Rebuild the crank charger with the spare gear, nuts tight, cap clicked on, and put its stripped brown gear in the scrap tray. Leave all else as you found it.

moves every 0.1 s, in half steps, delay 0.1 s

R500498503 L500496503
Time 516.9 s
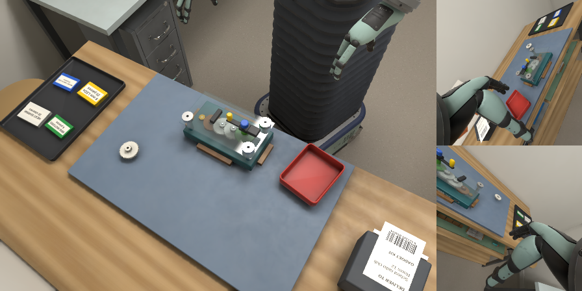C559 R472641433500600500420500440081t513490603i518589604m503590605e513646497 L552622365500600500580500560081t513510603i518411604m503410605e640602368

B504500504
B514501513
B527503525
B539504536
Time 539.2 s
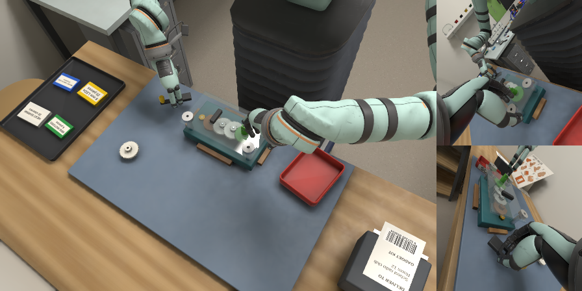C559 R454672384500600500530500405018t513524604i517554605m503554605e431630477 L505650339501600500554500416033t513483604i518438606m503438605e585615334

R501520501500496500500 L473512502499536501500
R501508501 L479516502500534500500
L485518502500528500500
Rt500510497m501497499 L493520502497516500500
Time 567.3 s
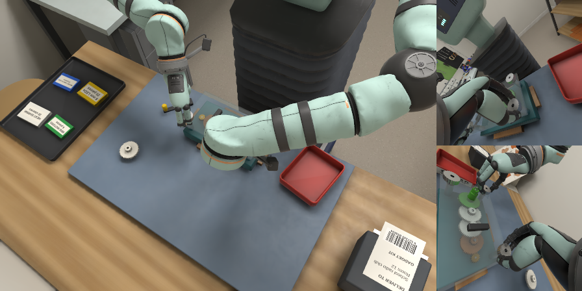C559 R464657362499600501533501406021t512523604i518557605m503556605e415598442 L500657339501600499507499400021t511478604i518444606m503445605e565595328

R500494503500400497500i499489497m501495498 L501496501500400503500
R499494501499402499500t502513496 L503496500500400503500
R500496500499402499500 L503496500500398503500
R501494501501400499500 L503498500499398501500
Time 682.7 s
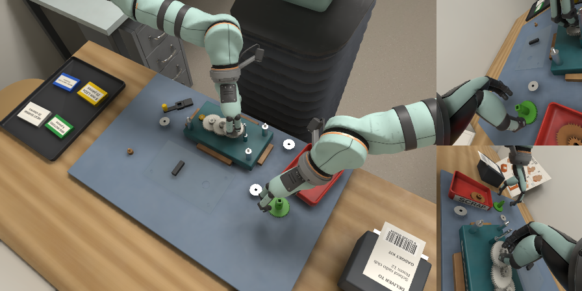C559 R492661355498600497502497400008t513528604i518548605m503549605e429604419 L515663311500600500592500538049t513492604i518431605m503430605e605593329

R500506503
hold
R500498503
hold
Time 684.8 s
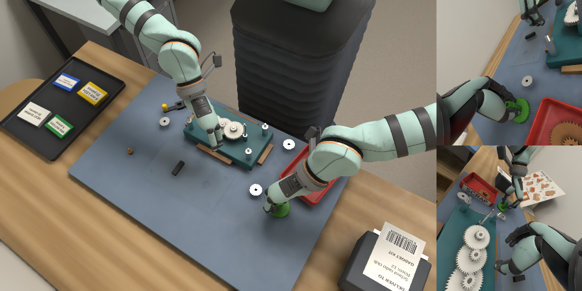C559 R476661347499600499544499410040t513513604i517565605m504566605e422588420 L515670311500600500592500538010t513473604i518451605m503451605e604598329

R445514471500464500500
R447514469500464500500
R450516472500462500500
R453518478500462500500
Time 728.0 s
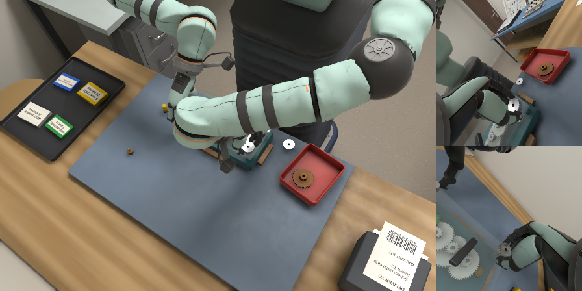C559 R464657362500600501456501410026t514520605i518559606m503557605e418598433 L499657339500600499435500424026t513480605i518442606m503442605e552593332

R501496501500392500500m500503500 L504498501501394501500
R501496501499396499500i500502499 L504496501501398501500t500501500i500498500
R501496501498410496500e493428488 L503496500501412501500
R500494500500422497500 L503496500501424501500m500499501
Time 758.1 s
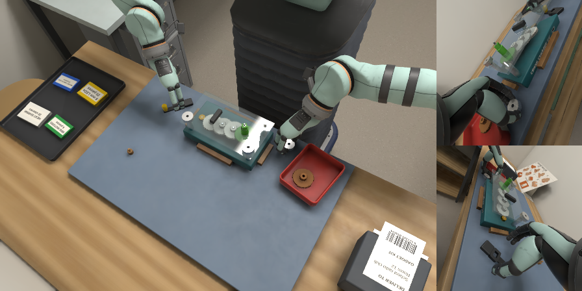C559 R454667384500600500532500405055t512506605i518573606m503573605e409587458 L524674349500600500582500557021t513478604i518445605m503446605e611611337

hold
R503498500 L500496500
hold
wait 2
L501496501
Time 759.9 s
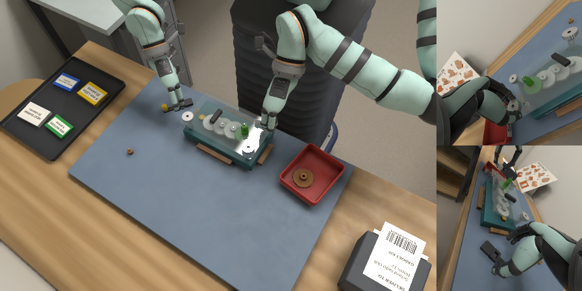C559 R454667384500600500532500405055t512506605i518573606m503573605e409587458 L511654354500600500530500595021t512479604i518445605m504446605e583625341

L488500507500480500500
hold
Lt502485496
hold
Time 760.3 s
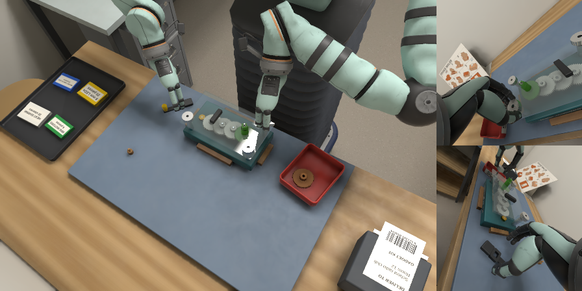C559 R454667384500600500532500405055t512506605i518573606m503573605e409587458 L510654355500600501522499598021t512479604i518445605m504446605e578625341

hold
hold
hold
L503500500
L503502500499500501500
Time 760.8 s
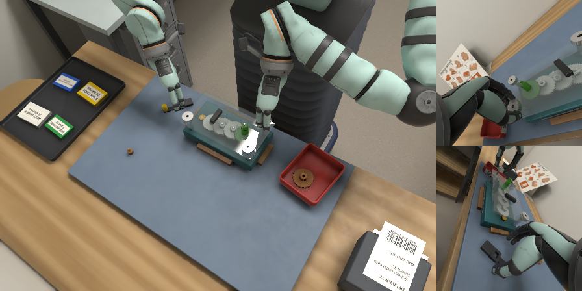C559 R454667384500600500532500405055t512506605i518573606m503573605e409587458 L510655355500600501522499598021t512479604i518445605m504446605e578626341

L503504500
L501504501
L501504501
L503502503
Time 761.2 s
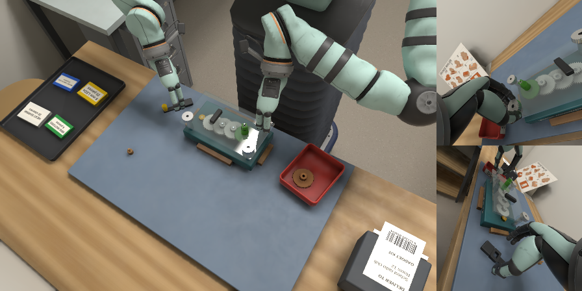C559 R454667384500600500532500405055t512506605i518573606m503573605e409587458 L510656354500600500522500598021t512479604i518445605m504446605e579627342

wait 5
Lt503484495
hold
hold
L506498503501536499500
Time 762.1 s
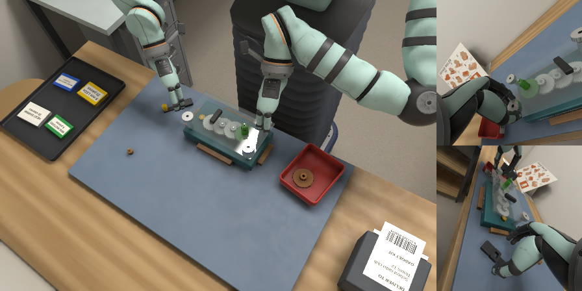C559 R454667384500600500532500405055t512506605i518573606m503573605e409587458 L510656355500600500522500598021t513478604i519445605m504446605e579627342

L503498503500572500500
R503496500500498500500 L503498503499590501500t500486496
L503496503500600500500e572412455
R501498501500500500500 L502498504503606500500
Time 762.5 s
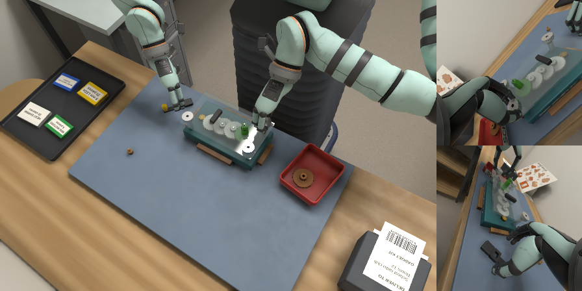C559 R455667384500600500533500406055t512506605i518573606m503573605e409587458 L510656355501600499576500565020t514478604i518444605m503445605e593613333

L502498504503610500500
L504498504501608501500
L504498504501606501500
L504498504503602500500
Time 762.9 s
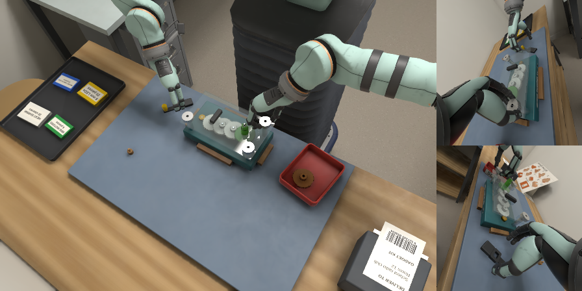C559 R454667384500600500532500405055t512506605i518573606m503573605e409587458 L510657355501600499599499488020t512477604i518445605m503444605e600595328

L504498501503598500500
L503498500503596500500
L503496500503600500500
L503496503503606500500
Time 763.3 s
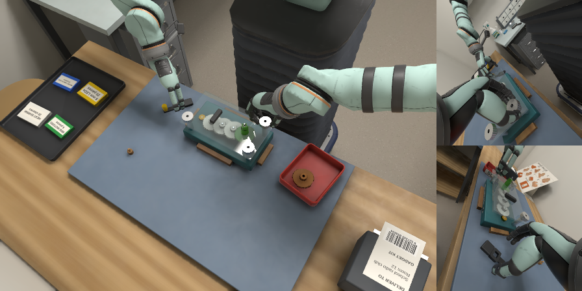C559 R454667384500600500533500405055t512506605i518573606m503573605e409587458 L510657355501600499572499430020t513477604i518445605m503445605e591587325

L503498503501608501500
L503496503500606500500
R503496503 L503496503499606499500
L503498503499606499500
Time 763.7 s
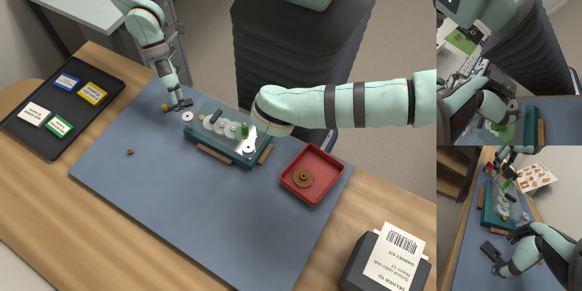C559 R454667384500600500533500405055t512506605i518573606m503573605e409587458 L510656355499600500498500400021t512478604i518446605m503445605e573591325

L503496503499608499500
L504496501497608500500e414486518
L503498500497606500500
L503496500499592499500
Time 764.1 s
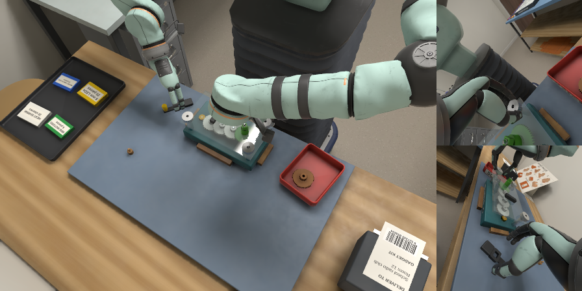C559 R454667384500600500533500405055t512506605i518573606m503573605e409587458 L510657355499600501419500442021t514479604i518446605m503446605e556589329

L501496501499552499500
L503496503497516500500
L504496501
hold
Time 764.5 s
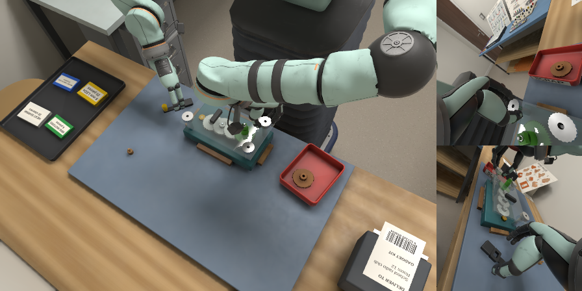C559 R454667384500600500533500405055t512506605i518573606m503573605e409587458 L510656355500600501407500462021t514479604i518446605m504447605e553588330

L503496503500500500500
hold
hold
Lt499484495i499509497
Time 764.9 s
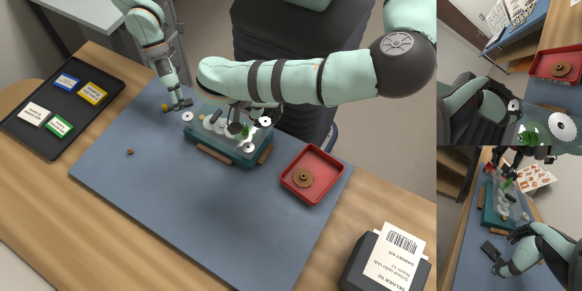C559 R454667384500600500533500405055t512506605i518573606m503573605e409587458 L510656355500600501407501463021t514479604i518446605m504447605e552588330

Lt499488497i499507498m500503499
Lt500496499i500502499m500501499
L504496501497492500500t500501500i500499500m500499500
L503498500497454500500t500501500i500499500
L501498501499414501500t500502500i500498500m500498500
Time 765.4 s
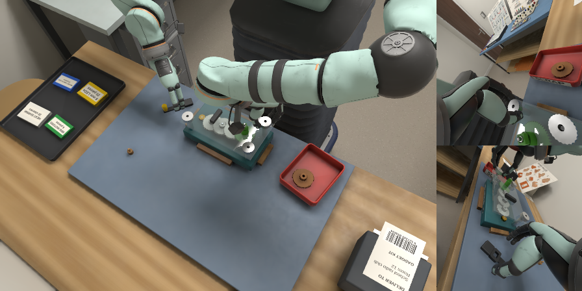C559 R454667384500600500533500405055t512506605i518573606m503573605e409587458 L510656355500600500414500449024t514481604i519444605m503445605e554588330

L501498501500398500500t500502500i500498500m500497500
L504498498500394500500t500503500i500497500m500496500
L504498498500392503500m500497500
L503498500500392503500t499500500i500497500m500497500
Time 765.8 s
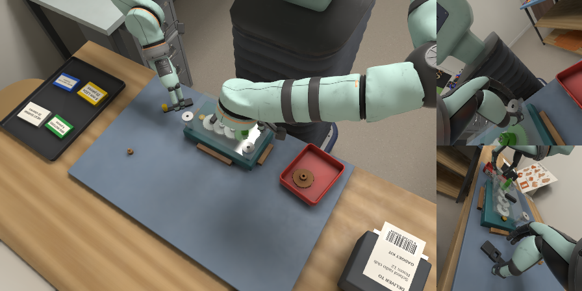C559 R454667384500600500533500405055t512506605i518573606m503573605e409587458 L510657355500600499487499401030t514484604i519441605m503441605e570591326

L501498501501394501500m500497500e587498491
L501496501501394501500i499498500
L501496501501392501500
L503498500499394501500
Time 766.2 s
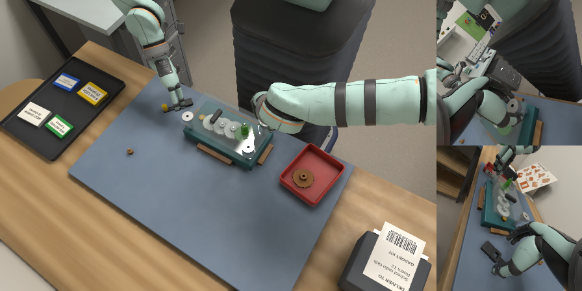C559 R455667384500600500533500405055t512506605i518573606m503573605e409587458 L510657354501600499564499423032t513483604i518439605m503439605e588589324

L504498501499402501500
L502496504500408503500e538498506
L502498507501408501500e543550516
L500498506500400503500
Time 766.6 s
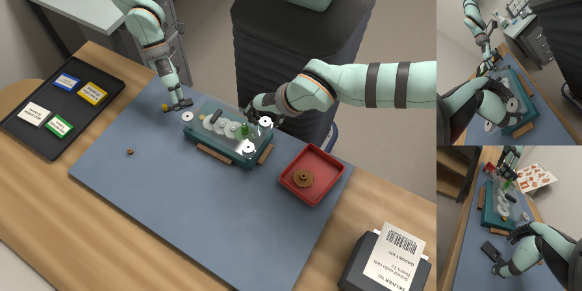C559 R455667384500600500533500405055t512506605i518573606m503573605e409587458 L511657355503600501599498485032t513483604i518439605m503439605e598590326

L499496501497394503500
L500494500497392503500
L500496500497390503500
L499496501497390503500
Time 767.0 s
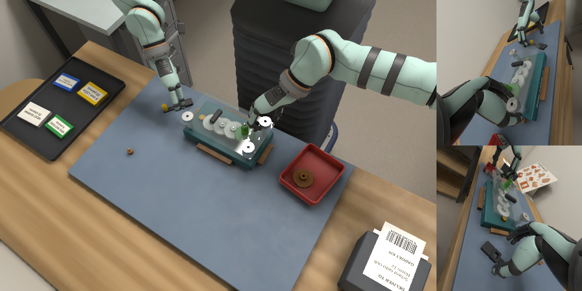C559 R455667384500600500533500405055t512506605i518573606m503573605e409587458 L511657355501600502584498554032t513483604i518438605m503439605e596608331

L499496501496394502500
L501496501496400499500e415570541
L500494503496422499500
L497494503494462500500
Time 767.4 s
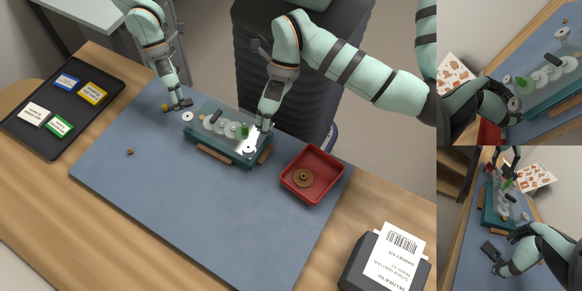C559 R454667384500600500533500405055t512506605i518573606m503573605e409587458 L511657355500600501527499596032t513483604i518439605m503439605e581623339

hold
hold
hold
L501496501500500500500
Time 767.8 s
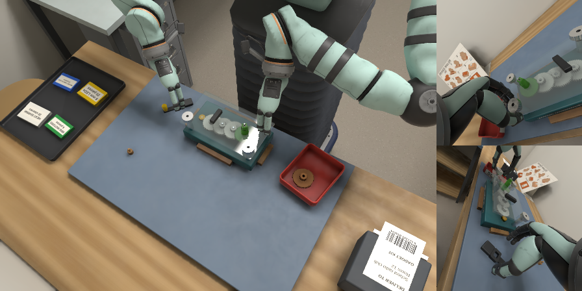C559 R455667384500600500533500405055t512506605i518573606m503573605e409587458 L510656355500600500523500597032t513483604i518439605m503439605e579624340

hold
Lt500495500i500505500m500504500
hold
Li500505500m500504500
Lt500496500i501500500m500504500
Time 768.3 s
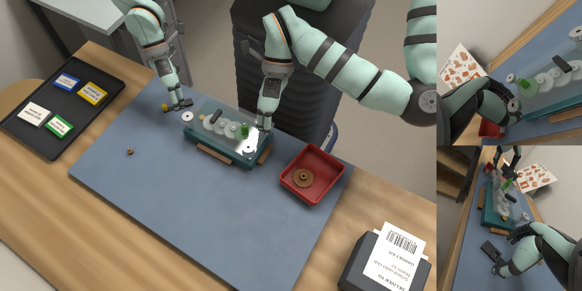C559 R454667384500600500533500405055t512506605i518573606m503573605e409587458 L510656355500600500523500597024t513479604i518442606m503443605e579624340

Lt499501500m500504500
Lm500502500
L503498500500524500500t500494499i499506499e521488489
L503498500500560500500t501489498i499509498m500502499
L501496501501584501500m500502499
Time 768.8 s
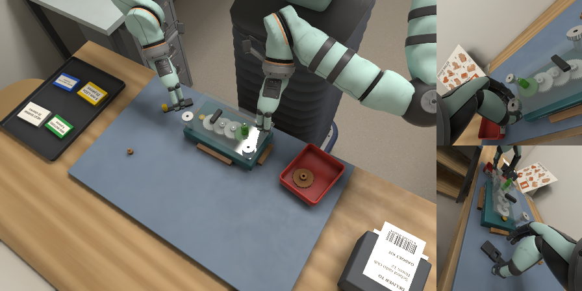C559 R454667384500600500533500405055t512506605i518573606m503573605e409587458 L510657355501600500543500590022t513478604i518443605m503444605e584620337

L503496503501598501500t500489497i500508498m500503498
L503496503501606501500t500488497i500509498m500504499e572414466
L502498504501608501500t501487496i500511497m500504498
L502498504501608501500t501486496i499512497
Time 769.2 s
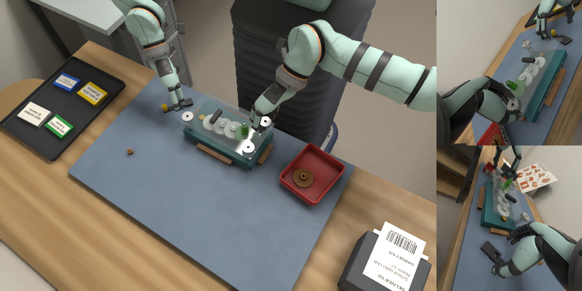C559 R455667384500600500533500405055t512506605i518573606m503573605e409587458 L510657355501600499594499534021t512477604i518443605m503444605e598603330

L503498503503606500500m501505498
L503496503503602500500
L503496503503596500500t503487496
L501496501501592501500
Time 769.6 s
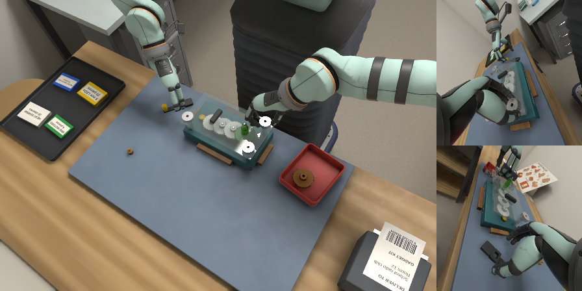C559 R454667384500600500532500405055t512506605i518573606m503573605e409587458 L510657355501600499591499458021t511477604i517443605m503443605e596586325

L501496501501596501500
L503496503501604499500
L503496503501608499500
L503496503503606500500
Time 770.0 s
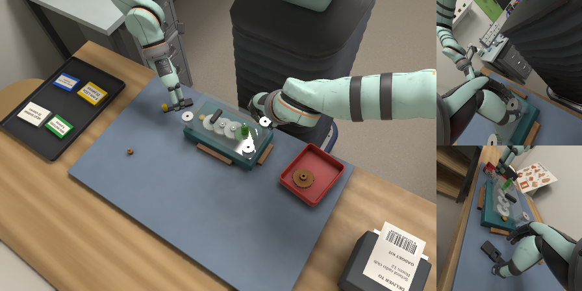C559 R454667384500600500532500405055t512506605i518573606m503573605e409587458 L510657354500600499535499406021t512477604i517443605m503444605e583589324

L503496503500606500500
L503496503500606500500e407496512
L504496504499606499500
L504496504497606500500
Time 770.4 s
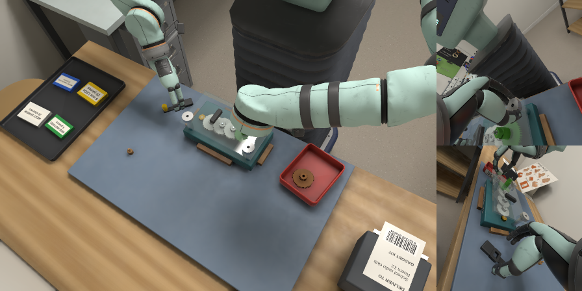C559 R454667384500600500533500405055t512506605i518573606m503573605e409587458 L510657355500600501455501411021t513478604i517444605m504445604e565589327

L504496501497606500500t502484495i500509497m500503499
L504496501497602500500
L504496501497570500500
hold
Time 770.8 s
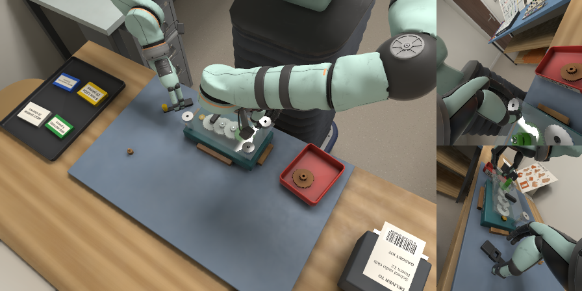C559 R454667384500600500533500405055t512506605i518573606m503573605e409587458 L510657355499600501410500457021t514478604i518444605m503445604e553588330

L504496501499504499500
Lt500485496i500510497
hold
Lt499487497i500509498m500502500
